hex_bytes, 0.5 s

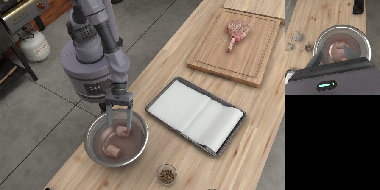R -190 892 543, -10 83 -56, -96 7 28, 81. Camera 1994, -8 79 61, 100 10 0

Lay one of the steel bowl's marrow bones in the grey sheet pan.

8E59CDA6065481896D438
